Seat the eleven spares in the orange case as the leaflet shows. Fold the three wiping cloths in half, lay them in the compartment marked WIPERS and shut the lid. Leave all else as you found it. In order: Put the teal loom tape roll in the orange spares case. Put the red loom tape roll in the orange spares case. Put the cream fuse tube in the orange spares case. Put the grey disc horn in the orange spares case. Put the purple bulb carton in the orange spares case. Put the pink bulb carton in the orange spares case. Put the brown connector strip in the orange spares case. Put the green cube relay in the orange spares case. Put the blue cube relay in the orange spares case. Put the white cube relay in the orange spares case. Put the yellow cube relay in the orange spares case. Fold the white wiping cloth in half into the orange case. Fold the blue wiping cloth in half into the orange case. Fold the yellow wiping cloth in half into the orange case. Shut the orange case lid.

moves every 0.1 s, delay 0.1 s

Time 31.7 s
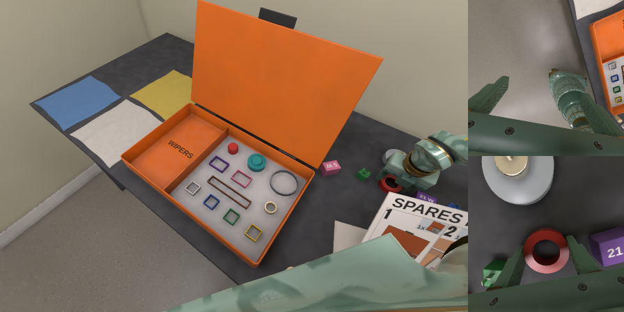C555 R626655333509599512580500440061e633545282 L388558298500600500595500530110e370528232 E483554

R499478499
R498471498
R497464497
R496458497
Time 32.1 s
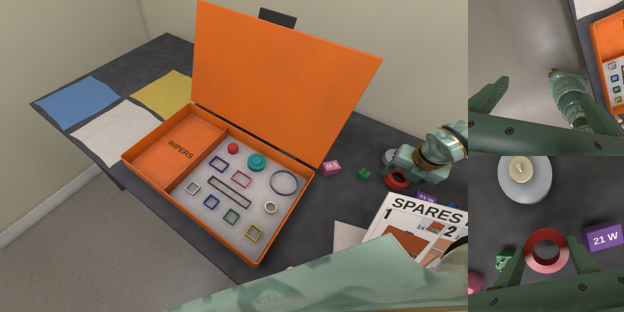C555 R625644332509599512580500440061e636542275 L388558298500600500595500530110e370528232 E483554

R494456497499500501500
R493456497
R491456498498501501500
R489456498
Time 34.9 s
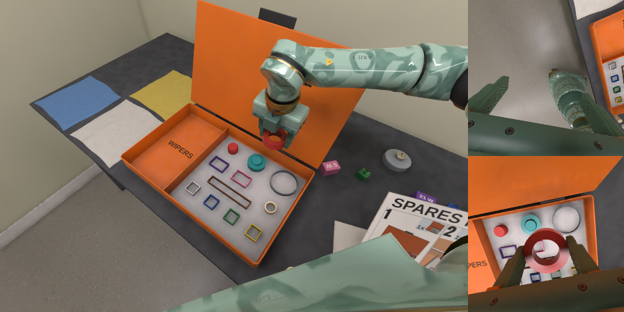C555 R528612343507599509582499443061e596550320 L388558298500600500595500530110e370528232 E483554

R469521524502499500500
R471521526
R473522527502500500500
R474523527
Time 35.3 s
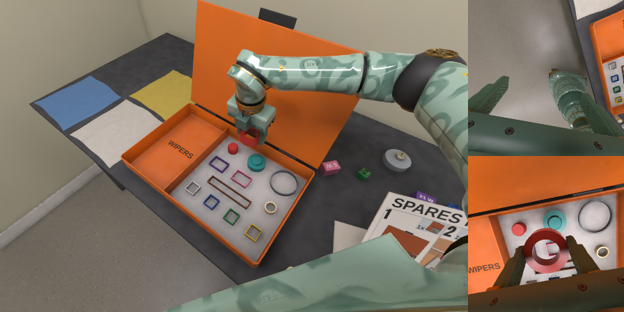C555 R514622353508599510582500443061e580555325 L388558298500600500595500530110e370528232 E483554

R477527526
R481530524502500499500
R487529519
R494527513
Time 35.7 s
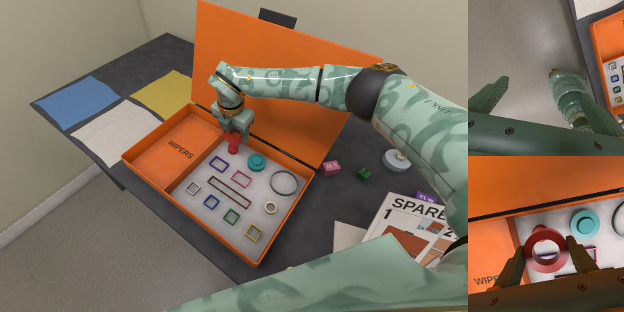C555 R504634363509599511582499443061e563561326 L388558298500600500595500530110e371528232 E483554

R500522508
R503515505
R502508502
R501502501
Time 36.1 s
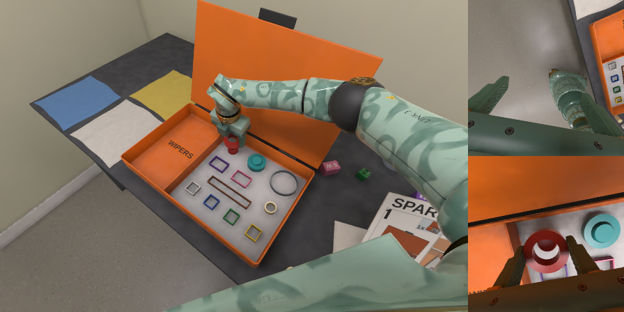C555 R503643366509599512582500443061e557566324 L388558298500600500595500530110e370528232 E483554

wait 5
R501499500
hold
hold
R500499499
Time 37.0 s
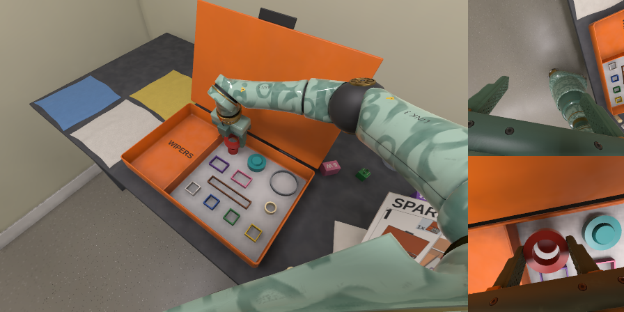C555 R503643366509599512582500443061e557567324 L388558298500600500595500530110e371528232 E483554

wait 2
R500501500
R500503499
R500505498
R500505499
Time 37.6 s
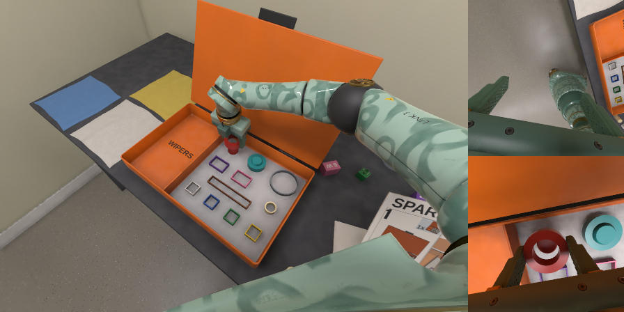C555 R503644366509599512582500443061e557567324 L388558298500600500595500530110e371528232 E483554

R500505499
R500505499
R500505499
R499505499
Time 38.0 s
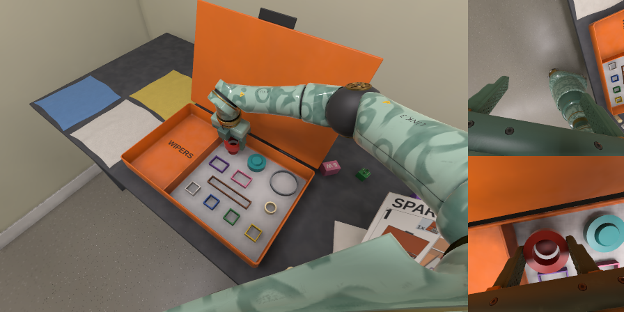C555 R503647366509599512582500443061e556568323 L388558298500600500595500530110e371528232 E483554

R500505500
R500505500
R500505500
R500505499
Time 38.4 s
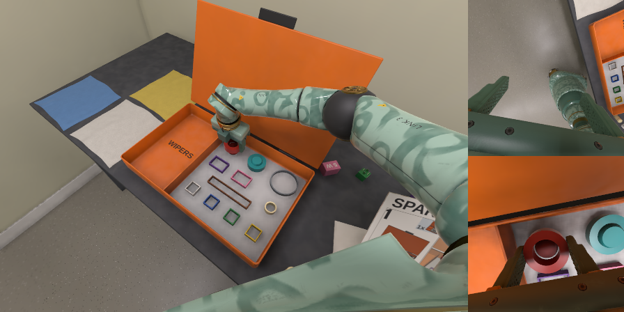C555 R503649366509599512582500443061e555570322 L388558298500600500595500530110e371528232 E483554

R501505499
R501505500
R500504500
R500504499
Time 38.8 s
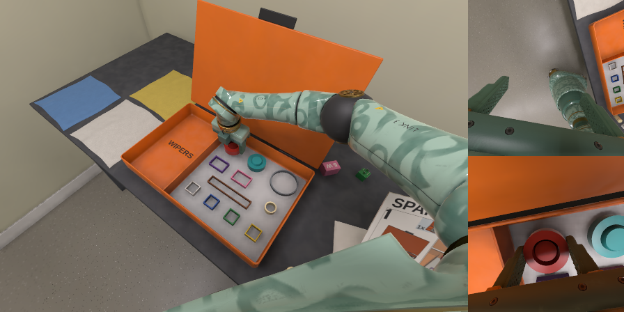C555 R503652366509599512582500443061e554571322 L388558298500600500595500530110e371528232 E483554

R500505500
R500505500
R500505499
R500504499
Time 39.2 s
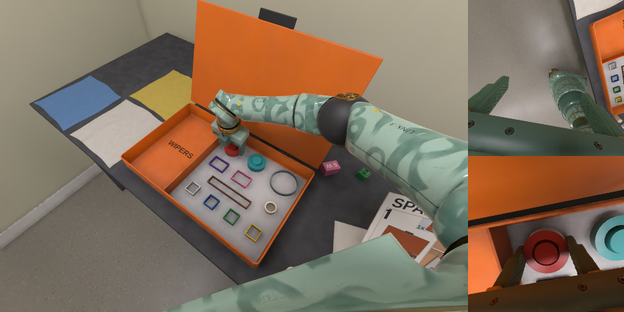C555 R503654366509599512582500443061e553572321 L388558298500600500595500530110e371528232 E483554

R500503500
hold
R500501500
hold
hold
R500500500
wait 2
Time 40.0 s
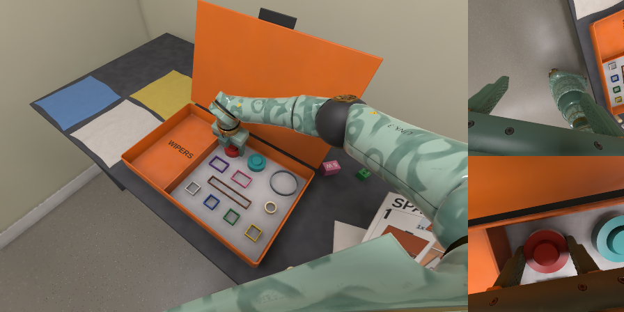C554 R503655366509599512582500443061e552573321 L388558298500600500595500530110e371528232 E483554

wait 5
R500500500500500500510
R500500500500500500509
hold
hold
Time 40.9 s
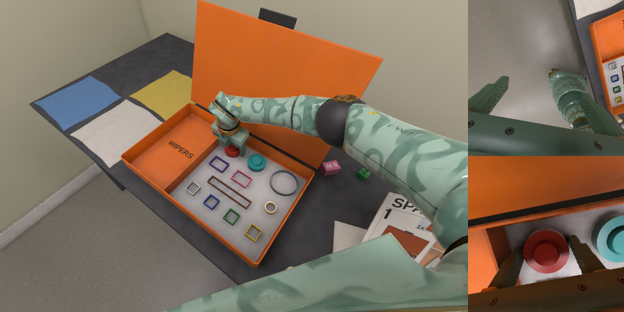C554 R503655366509599512582500443070e552573321 L388558298500600500595500530110e370528232 E483554

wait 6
R500499499 L500498499
R500494500e499488501 L500492499e501488497
R500485500e497476501 L501484499e502476496
R500476500e498471500 L501477499e503471496
R501475499e499472500 L501476499e503473497
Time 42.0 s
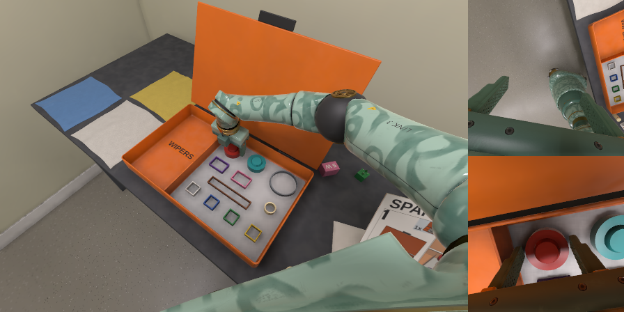C555 R502655367509599512582500443070e552570322 L388557299500600500595500530110e371525232 E483554

R501480500e498476498 L501480499e502478498
R500483500e497478497 L500483500e502480498
R500484500500500500500e497480497 L500484500e502481498
R500484500e497481497 L500484499e501482498
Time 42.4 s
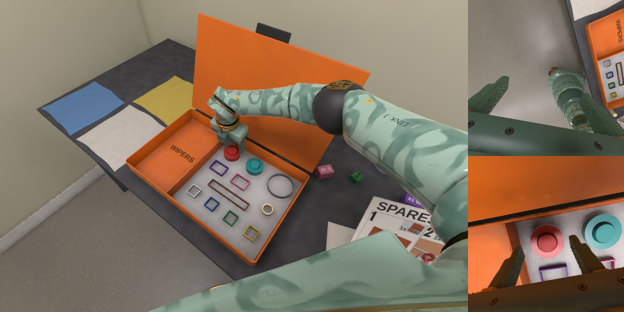C555 R502653369509599512582500443070e550567323 L387556301500600500595500530110e371523233 E483554

R500484499e497481497 L500484500e501481498
R500483499e497480497 L500483500e502480499
R500483500e496480497 L500483500e501480499
R501484500e495480497 L501484500e501480499
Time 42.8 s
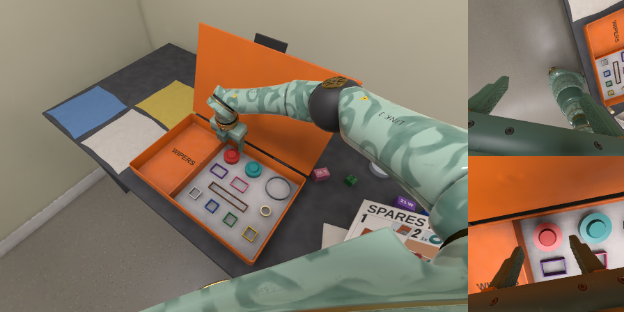C555 R501653370509599512582500443070e548566324 L386556302500600500595500530110e372521234 E483554

R501488500e493483495 L501488500e501482498
R500495500e494491496 Le499489499
Re498497498
hold
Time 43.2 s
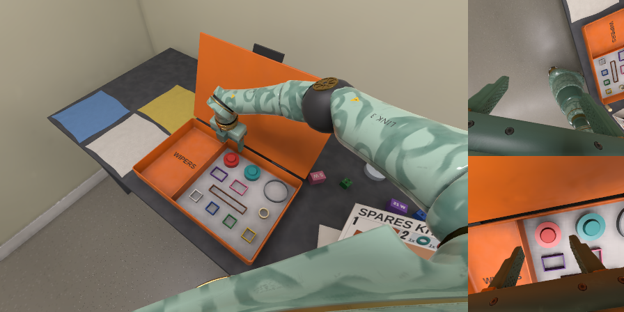C554 R501656372509599512582500443070e544566324 L386558304500600501595500530110e372521235 E483554

hold
hold
R503498493499497500500
R505498487498495500497
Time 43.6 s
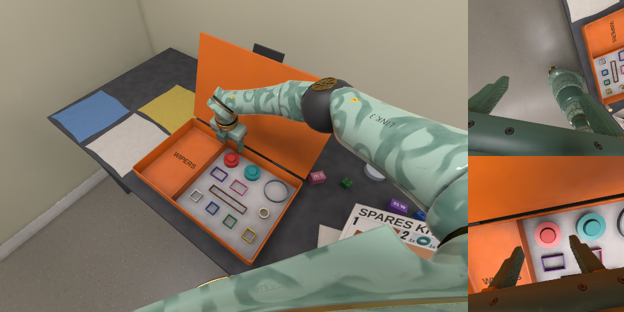C555 R501656371509599512582500443070e545566323 L386558304500600500595500530110e372521235 E483554

R508498481498493500500
R510498474497490500500
R513497467495488500500
R515496462494486500497
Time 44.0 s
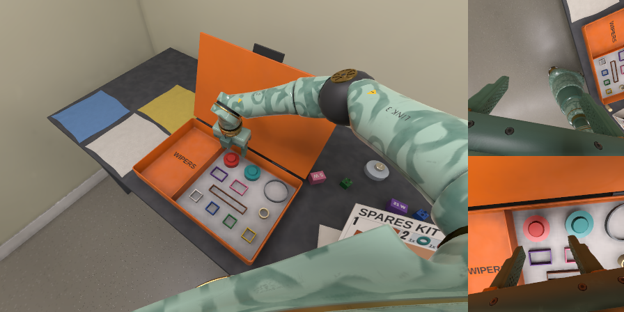C555 R504655363507599510588498453067e554563326 L386558304500600500595500530110e372521235 E483554

R516497459494484500500
R516497458494484499500
R516496458494485499500
R515496458494485500497
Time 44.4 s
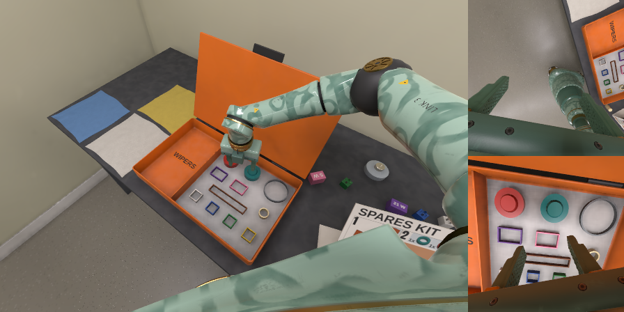C555 R511654346506600504597495475064e566559328 L386558304500600500595500530110e372521235 E483554

R516497459494484500500
R516497459494484499500
R516498459494485499500
R515499459494485499497
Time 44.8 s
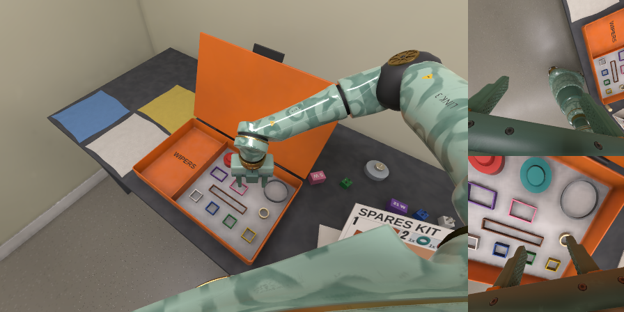C554 R518652328506600497600494499061e574556327 L386558304500600500595500530110e372521235 E483554

R514500458494484499500
R514501459494484499500
R514503459494485500500
R513505458494485500497
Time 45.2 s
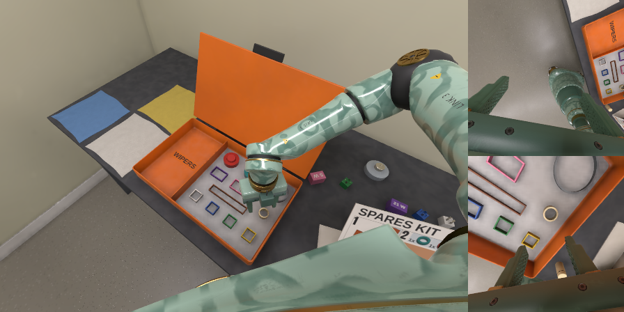C554 R524652310508599490597494523058e578556327 L386558304500600500595500530110e372521235 E483554

R513506458494484499500
R512506459494484499500
R512507459495485500500
R512509461495486500497
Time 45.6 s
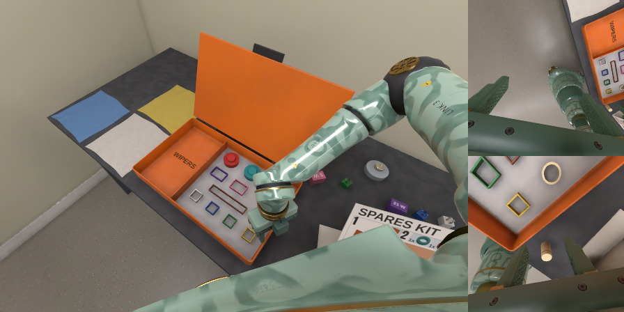C554 R530654291512598484589497546055e577559326 L386558304500600500595500530110e372521235 E483554

R510513469496489500500e495517495
R508516479497493500500
R505516488
R503514494500499500500
